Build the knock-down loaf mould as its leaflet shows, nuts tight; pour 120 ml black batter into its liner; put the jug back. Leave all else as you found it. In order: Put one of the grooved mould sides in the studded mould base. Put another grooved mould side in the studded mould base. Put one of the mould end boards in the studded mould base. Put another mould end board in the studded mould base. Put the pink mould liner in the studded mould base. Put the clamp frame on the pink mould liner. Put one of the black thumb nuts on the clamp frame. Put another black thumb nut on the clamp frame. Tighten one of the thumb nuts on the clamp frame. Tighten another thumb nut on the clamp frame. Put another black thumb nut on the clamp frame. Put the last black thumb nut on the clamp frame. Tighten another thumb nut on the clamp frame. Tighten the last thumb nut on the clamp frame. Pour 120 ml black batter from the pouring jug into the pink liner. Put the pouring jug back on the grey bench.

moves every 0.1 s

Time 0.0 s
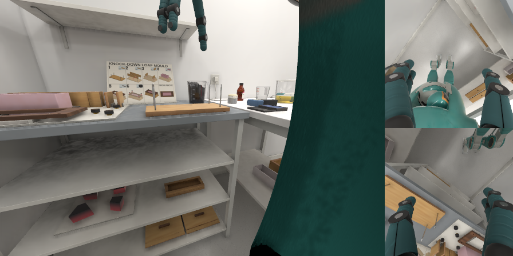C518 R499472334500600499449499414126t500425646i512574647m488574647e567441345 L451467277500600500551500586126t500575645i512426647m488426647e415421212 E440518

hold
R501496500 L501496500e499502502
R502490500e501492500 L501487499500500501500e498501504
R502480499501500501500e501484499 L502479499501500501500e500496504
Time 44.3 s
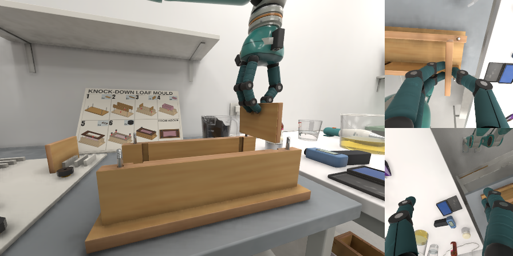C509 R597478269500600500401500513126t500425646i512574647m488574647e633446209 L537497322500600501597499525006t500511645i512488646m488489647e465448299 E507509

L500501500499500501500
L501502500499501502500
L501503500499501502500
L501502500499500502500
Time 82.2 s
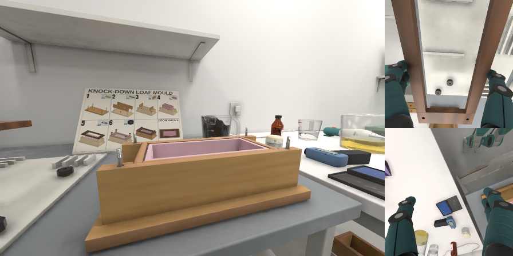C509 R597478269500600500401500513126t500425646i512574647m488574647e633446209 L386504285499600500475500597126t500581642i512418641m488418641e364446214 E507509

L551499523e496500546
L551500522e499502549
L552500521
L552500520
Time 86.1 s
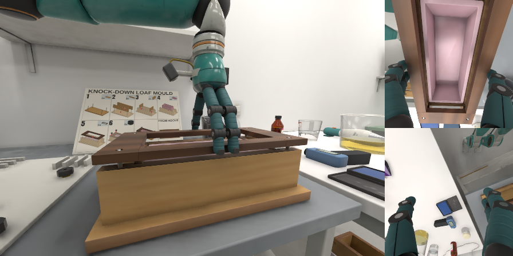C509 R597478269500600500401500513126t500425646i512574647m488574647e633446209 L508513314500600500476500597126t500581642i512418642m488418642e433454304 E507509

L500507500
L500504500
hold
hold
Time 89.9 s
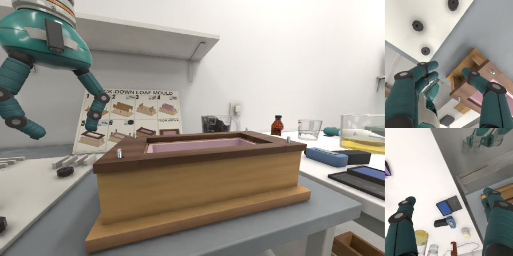C509 R597478269500600500401499513126t500425646i512574647m488574647e633446209 L448506301500600501565499576045t500534646i512472647m488472647e378451274 E507509

L477512479500505500500t500498500i500501500m500501500
L477514478500504500500t500491498i500505499m500504499
L479517479499503500500t500499501i500496501m500496501
L483521482499502500500
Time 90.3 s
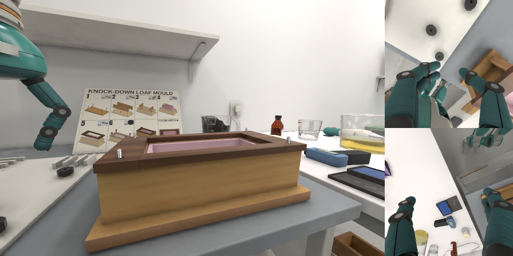C509 R597478269500600500401499513126t500425646i512574647m488574647e633446209 L438512292500600501570499572035t500528644i512476646m488476646e370451261 E507509

L489526487
L495530493
L498525498m500499500
L500516500
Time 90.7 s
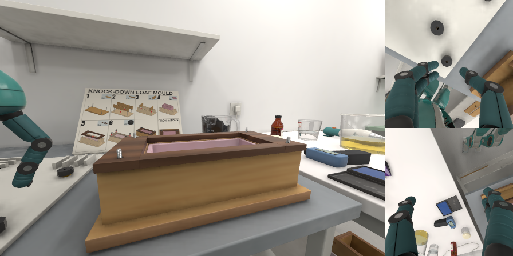C509 R597478269500600500401500513126t500425646i512574647m488574647e633446209 L435523288500600500570500571040t500530646i512472647m488473647e368453257 E507509

L500507500
L500502500
hold
hold
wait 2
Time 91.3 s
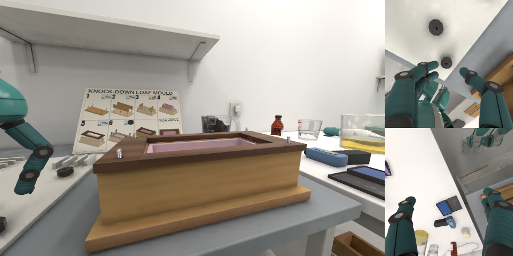C509 R597478269500600500401500513126t500425646i512574647m488574647e633446209 L435525288500600501570499571040t500530646i512472647m488472647e368453258 E507509

L499511499500501501500
L498521498500502501500
L498524498
L499519500
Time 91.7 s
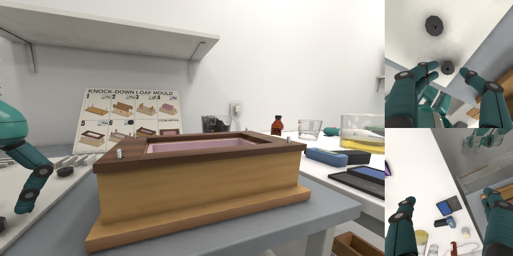C509 R597478269500600500401500513126t500425646i512574647m488574647e633446209 L435533288499600500572500570040t500530646i512472647m488472647e368456259 E507509

L500511500
hold
hold
Lt500495500i500504500m500504500
Li500505500m500505500
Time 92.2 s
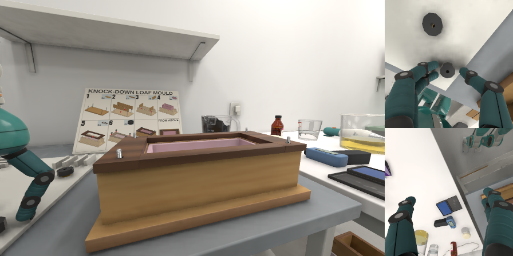C509 R597478269500600500401500513126t500425646i512574647m488574647e633446209 L435535288499600501572500570039t500528646i512473647m488473647e368457260 E507509

Lt500494500i500505500m500505500
Lt500495500i500505500m500505500
Lt500495500i500505500m500505500
Lt500496499i500503499m500503499
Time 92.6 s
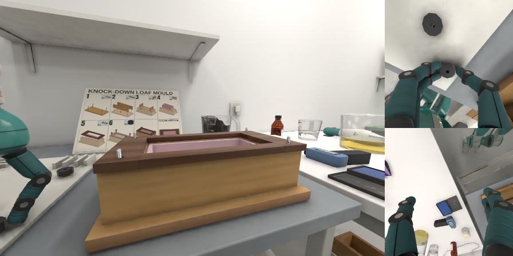C509 R597478269500600500401500513126t500425646i512574647m488574647e633446209 L435535288499600501572500570027t500522646i512478647m488478647e368457260 E507509

Lt500490497i500508498m500508498
Lt500489496i500509497m500508497
hold
Lm500507498
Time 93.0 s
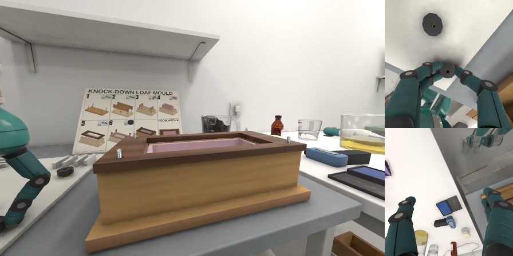C509 R597478269500600500401500513126t500425646i512574647m488574647e633446209 L435535288499600501571500570021t500519645i512481646m488482646e368457260 E507509

Lt500491497i500508498
Lm500506499
Lt500492497
L500498500i500507498
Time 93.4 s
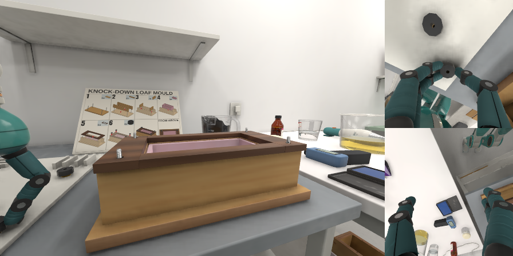C509 R597478269500600500401500513126t500425646i512574647m488574647e633446209 L435535288499600501571500570021t500519645i512481646m488481646e368457260 E507509

L500484500t500493498m500505498
L500468500i500506498
L500461500
L502462502t500493498m500504499
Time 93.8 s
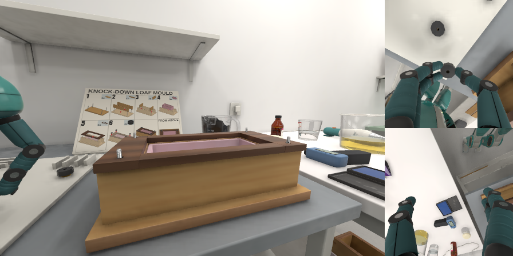C509 R597478269500600500401500513126t500425646i512574647m488574647e633446209 L435524288499600501571500570021t500519645i512481646m488482646e367453257 E507509

L510464509500499500500e506490508
L520467517500497500500
L533471526500493500500
L544476532499490500500t500494498i500505499
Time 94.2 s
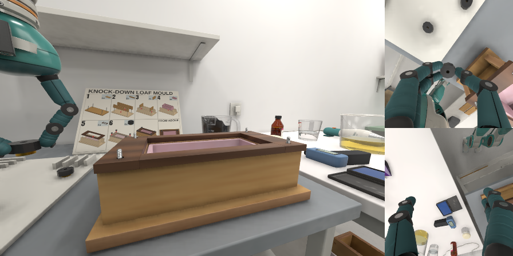C509 R597478269500600500401500513126t500425646i512574647m488574647e633446209 L445508296500600501566500575021t500519645i512481646m488481646e373451267 E507509

L549479532500487500500
L550481529500484500500e544498547
L550483525501482500500m500504499e545494539
L550485522501480500500t500495498e547492533
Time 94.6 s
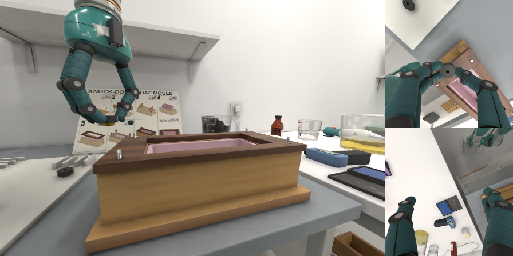C509 R597478269500600500401500513126t500425646i512574647m488574647e633446209 L464501307499600500549500587022t500519645i512480647m488481646e392450287 E507509

L550488520501478500500e548491528
L551490517501476500500
L552492514501475499500
L552492511501474499500
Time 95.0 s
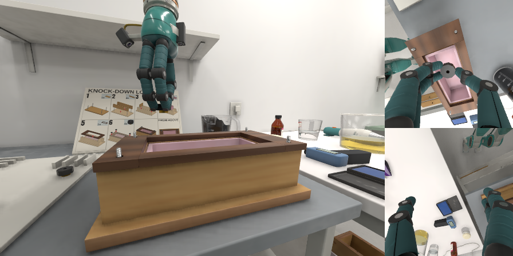C509 R597477269500600500401500513126t500425646i512574647m488574647e633446210 L487496314499600500517500599022t500520645i512481647m488481646e414447298 E507509

L553496507500473500500t500493498i500506498
L554499504501472500500
L555501501501470499500
L555503498501468499500t500494498
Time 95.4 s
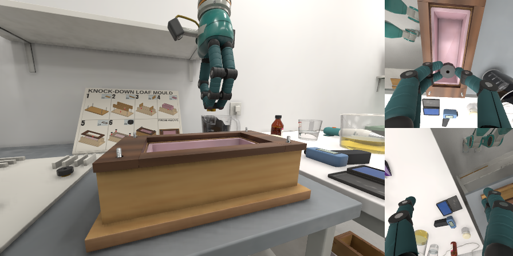C509 R597477269500600500401500513126t500425646i512574647m488574647e633446210 L510495316499600500475500597021t500519645i512481647m488481646e437444302 E507509

L555505495501467499500
L556507492501466499500
L557509489501464499500
L553512488501464499500
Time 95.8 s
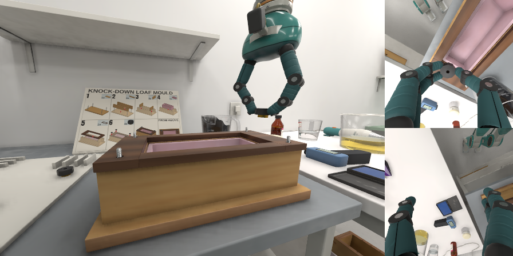C509 R597477269500600500401500513126t500425646i512574647m488574647e633446210 L534498312500600500431500572021t500520645i512481647m488481646e460444299 E507509

L537514490501475499500
L519514495501488499500
L507510499500495499500
L502506499
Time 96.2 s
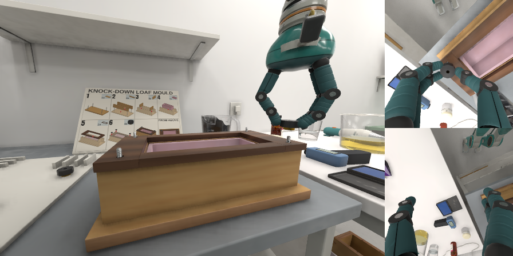C509 R597477269500600500401500513126t500425646i512574647m488574647e633446210 L545504309500600500415500552021t500520645i512481647m488481646e471447296 E507509

hold
hold
hold
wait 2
L500502500500495500500
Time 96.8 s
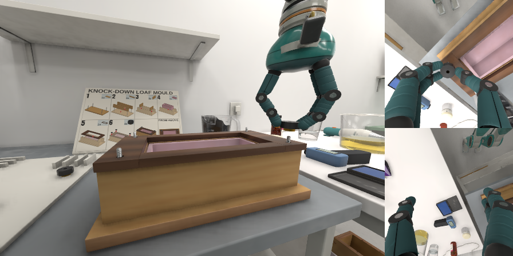C509 R597477269500600500401500513126t500425646i512574647m488574647e633446210 L545504309500600500415500552021t500520645i512481647m488481646e471447297 E507509

L500504500499489499500
L500505500498487499500
L499504500499488499500
L500505500499492499500
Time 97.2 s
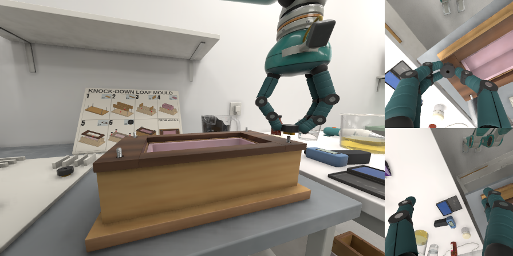C509 R597477269500600500401500513126t500425646i512574647m488574647e633446210 L545506309502600499407502537021t500520645i512481647m488481646e470447297 E507509

L500507500
L500508500
L500507500t500496499i500504499m500503499
L500504500t500499500i500501500m500501500
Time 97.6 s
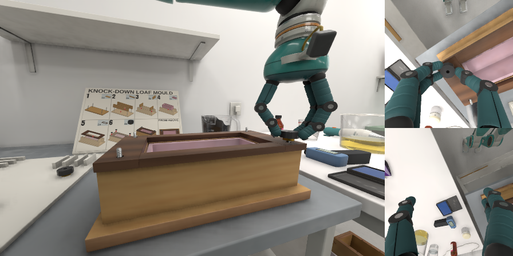C509 R597477269500600500401500513126t500425646i512574647m488574647e633446210 L545509309502600498406503535022t500520645i512481647m488481646e470449298 E507509

Lt500501500i500499500m500499500
Lt500502500i500498500m500498500
Lt500503500i500497500m500496500
Lt500504500i500496500m500495500
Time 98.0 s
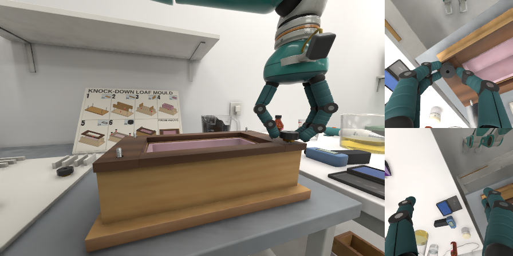C509 R597478269500600500401500513126t500425646i512574647m488574647e633446210 L545509309502600498406503535027t500523645i512478647m488478646e469449298 E507509

Lt500506500i500495500m500494500
hold
hold
hold
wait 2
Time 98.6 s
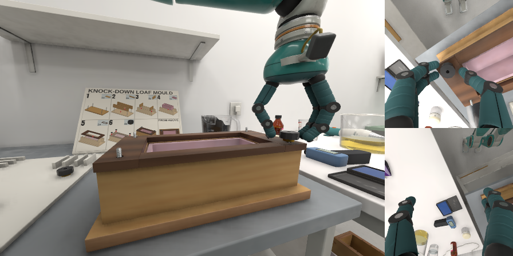C509 R597477269500600500401500513126t500425646i512574647m488574647e633446210 L545509309502600498406503535037t500528645i512473647m488473647e469449298 E507509

Rt500508500i500492500m500492500 L496484500500502500500t500501500i500499500m500499500
Rt500512500i500488500m500488500 L489469501500507500500
Rt500511500i500489500m500489500 L472469504500524500500t500501500m500499500
Rt500508499i500490499m500490499 L456479506500541501500
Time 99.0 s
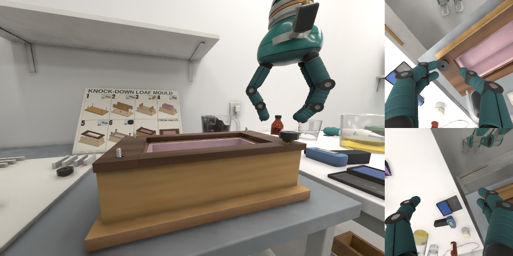C509 R597477269500600500401500513112t500435646i512564647m488564647e633446210 L542501309502600498410503543039t500528646i512473647m488473647e464445298 E507509

Rt500507500i500489500m500489500 L446485508500547500500
Rt500506500i500489500m500489500 L444488507500546500500
Rt500506500i500488500m500488500 L445492507500543501500
Rt500507500i500489500m500489500 L445494507500542501500
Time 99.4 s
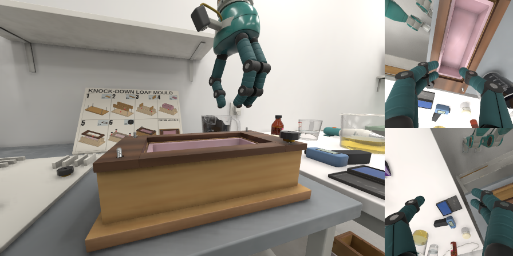C509 R597477269500600500401499513091t500443646i512551647m488551647e633446209 L519494312501600498456502590039t500529646i512473647m488472647e442444302 E507509

Rt500508500i500489500m500489500 L444497507500540501500
Rt500508500i500488500m500488500 L444500507500537501500
Rt500509500i500488500m500488500 L445502507499534500500
Rt500509500i500489500m500489500 L445504507499533500500e451507488
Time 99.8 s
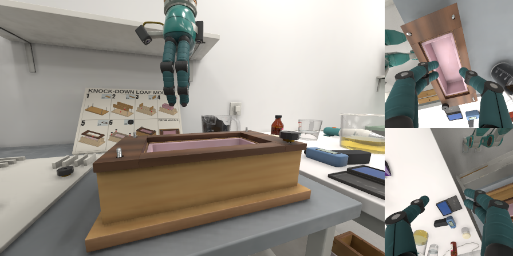C509 R597477269500600500401499513068t500452646i512537647m488537647e633446209 L495493316500600499512501599039t500529646i512473647m488472647e419448300 E507509

Rt500509500i500495500m500495500 L445507507500531500500
Rt500511500i500496500m500496500 L445509507500529501500
Rt500512500 L445512508500527501500
Rt500505499i500494499m500494499 L444515508500525500500
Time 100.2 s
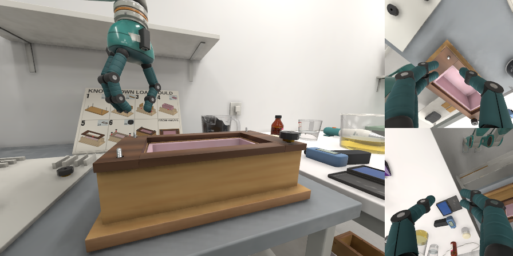C509 R597478269499600500401499513045t500466646i512529647m488529647e633446209 L468497320499600500558501582039t500529646i512473647m488472647e399452293 E507509

Rt500503500i500499500m500499500 L445517507500522500500
Rt500502500 L444519507501521500500
L445522507501519500500e466504469
Ri500501500m500501500 L445525507500517500500
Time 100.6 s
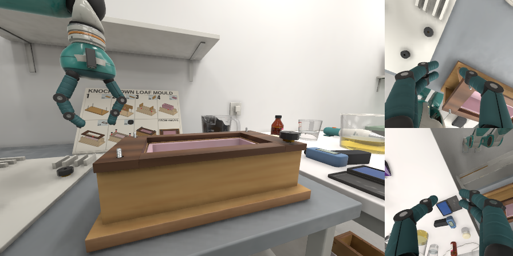C509 R597478269499600500401499513040t500470646i512527647m488527647e633446209 L444506323500600501580500560039t500529646i512473647m488472647e383456280 E507509

L446528507500515500500
L451532506501513501500
L467532504501509501500
L485530502
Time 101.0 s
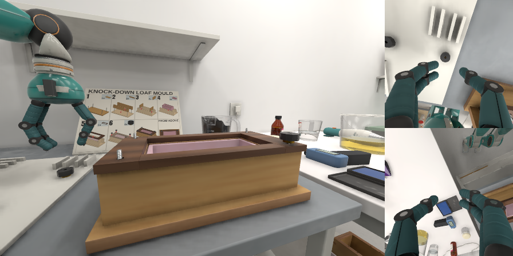C509 R597478269500600500401500513040t500471646i512528647m488528647e633446209 L425518326500600501589500545039t500529646i512473647m488472647e374458270 E507509

L495520501500501500500
L499510501
L500503500
hold
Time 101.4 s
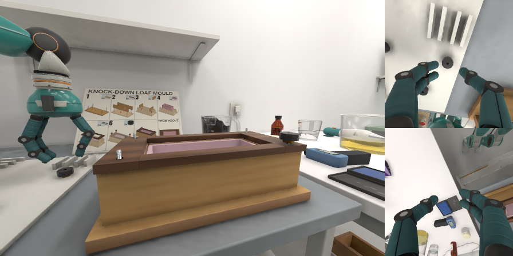C509 R597478269500600500401500513040t500471646i512528647m488528647e633446209 L423525326500600501590500543039t500529646i512473647m488472647e373460270 E507509

hold
L500500500
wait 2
L499511500500499500500
L499522501500497500500
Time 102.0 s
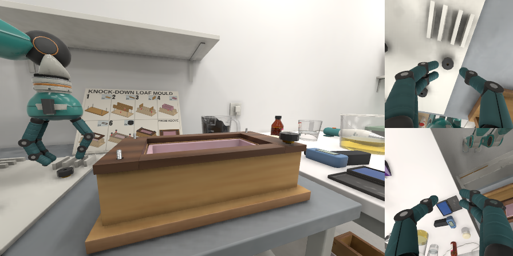C509 R597478269500600500401500513040t500471646i512528647m488528647e633446209 L423527326500600501590500544039t500529646i512473647m488472647e373461270 E507509

L499525501
L499519500
L500511499
hold
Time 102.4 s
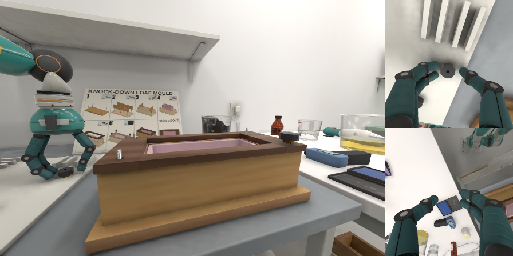C509 R597478269500600500401500513040t500471646i512528647m488528647e633446209 L423535327500600501589500546039t500529646i512473647m488472647e373464271 E507509

hold
Lt500496500i500505500m500504500
Lt500495500i500506500m500505500
Lt500495500i500506500m500505500
Lt500495500i500506500m500505500
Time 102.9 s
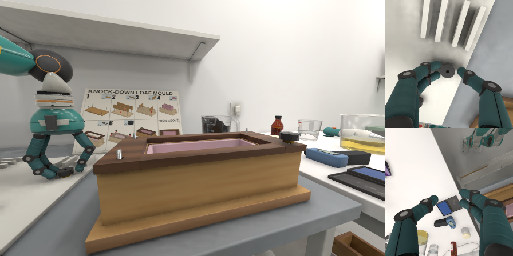C509 R597478269500600500401500513040t500471646i512528647m488528647e633446209 L423535326500600501589500546032t500525645i512477647m488476647e373464271 E507509

Lt500495500m500505500
Lt500497499i500503499m500502499
Lt500492497i500507497m500506498
Lt500489496i500509497m500507498
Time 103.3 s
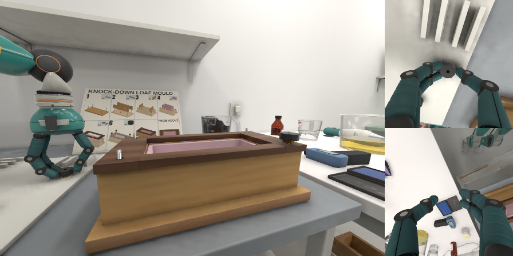C509 R597478269500600500401500513040t500471646i512528647m488528647e633446209 L423535326500600501589500546023t500521645i512481646m488480646e373464271 E507509

Lm500507498
Lt500490496i500509497m500508498
Lt500489496
Lt500490497
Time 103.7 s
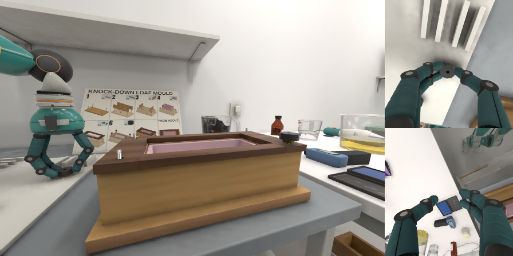C509 R597478269500600500401500513040t500471646i512528647m488528647e633446209 L423535326500600501589500546021t500519644i512482646m488481646e373464271 E507509

hold
hold
hold
R501500500500499500500
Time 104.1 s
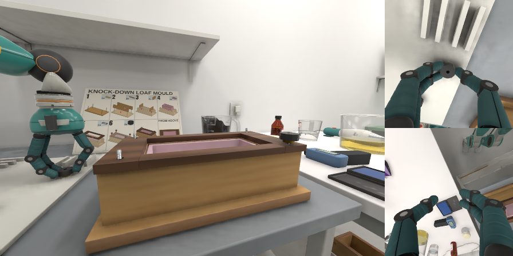C509 R597478269500600500401500513040t500471646i512528647m488528647e633446209 L423535326500600501589500546021t500520645i512482646m488481646e373464271 E507509

R501500500500497500500
R502501500500495501500
R502501501501494501500 Lt500491497i500508498m500506498
R503501501501493501500
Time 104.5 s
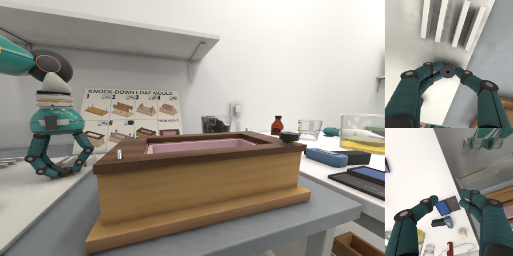C509 R598478269499600501400499507040t500471646i512528647m488528647e633447209 L423535326500600501589500546021t500520645i512482646m488481646e373464271 E507509

R503502501501491501500
R504502501501489502500 Lt500492497i500507498
R504502501501487502500e503508498
R504503501502486502500e503509499 Le500497500
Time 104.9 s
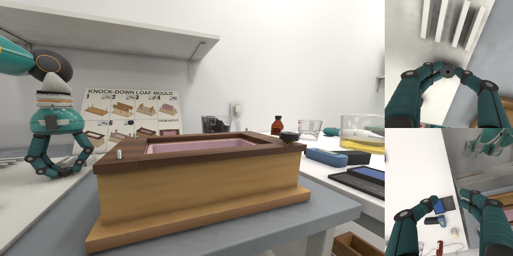C509 R599479269496600502400496493040t500471646i512528647m488528647e634449208 L423535327500600501589500546021t500520645i512482646m488481646e373464271 E507509

R504504502502484502500e503509499
R504504502502483502500e503508498
R504505503502482502500e503509499
R504504504503479502500e503510500
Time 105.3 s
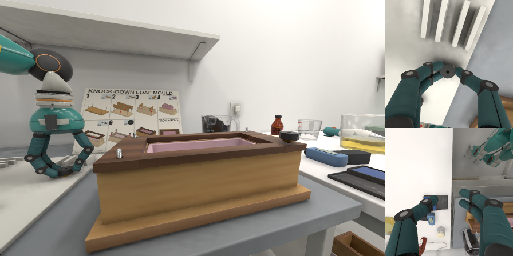C509 R601481270492600504406494466040t500471646i512528647m488528647e635453207 L423535327500600501589500546021t500520645i512482646m488481646e373463271 E507509

R503506504504478503500e503511500
R502507505504477503500e503512502 L500500500
R501507506504475503500e503512503
R500508507505473503500e503514504
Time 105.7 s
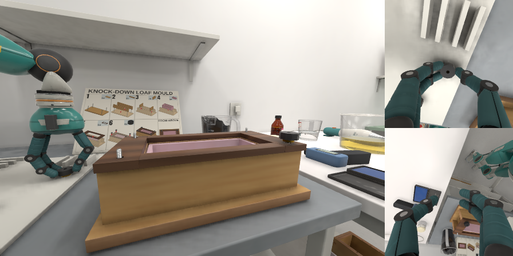C509 R601483273486599506424493435040t500471646i512528647m488528647e637458208 L423535327500600501589500546021t500520645i512482646m488481646e373463271 E507509

R499507508506472503500e503514505
R498508508506471503500e503515506
R496509510506469503500e502513509
R494510511507468502500e501513513
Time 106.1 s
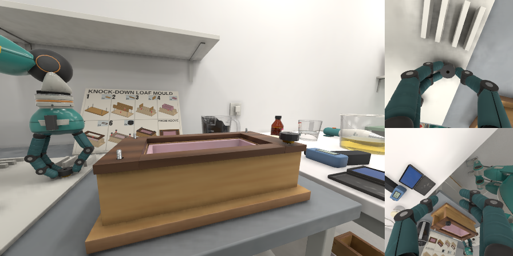C509 R600487276478597507460497409040t500471646i512528647m488528647e638464211 L423535327500600501589500546021t500520645i512482646m488481646e373463271 E507509

R492509512508467502500e501514514
R490508513509465503500e501514515
R489508514509465503500e500514516 Le500501500
R487507514510464502500e499514518
